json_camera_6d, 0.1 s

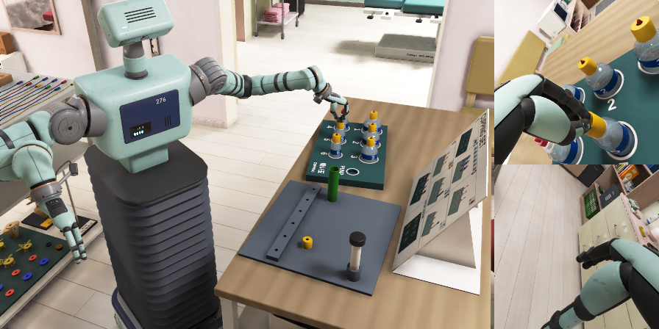R -382 176 1047, 4 84 54, 59 41 -69, 81, tips 13 -10 103, 18 89 104, 3 90 105. L 341 -167 1758, 12 84 54, -98 18 -7, 0, tips 14 -36 102, 19 -45 104, 5 -44 104. Base. Camera 925, -3 -85 -53
{"right": {"position": [-0.382, 0.176, 1.047], "rotation": [0.806, -0.341, 0.484, 0.590, 0.415, -0.693], "gripper": 0.081, "thumb": [0.013, -0.010, 0.103], "index": [0.018, 0.089, 0.104], "middle": [0.003, 0.090, 0.105]}, "left": {"position": [0.341, -0.167, 1.758], "rotation": [0.152, 0.518, -0.842, -0.981, 0.181, -0.066], "gripper": 0.000, "thumb": [0.014, -0.036, 0.102], "index": [0.019, -0.045, 0.104], "middle": [0.005, -0.044, 0.104]}, "base": [0.000, 0.000, 0.000]}

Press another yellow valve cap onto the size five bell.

{"right": {"position": [-0.381, 0.176, 1.047], "rotation": [0.806, -0.341, 0.483, 0.590, 0.414, -0.693], "gripper": 0.081, "thumb": [0.013, -0.010, 0.103], "index": [0.018, 0.089, 0.104], "middle": [0.003, 0.090, 0.105]}, "left": {"position": [0.343, -0.167, 1.760], "rotation": [0.154, 0.521, -0.840, -0.981, 0.180, -0.067], "gripper": 0.000, "thumb": [0.013, -0.037, 0.102], "index": [0.019, -0.044, 0.104], "middle": [0.005, -0.044, 0.103]}, "base": [0.000, 0.000, 0.000]}
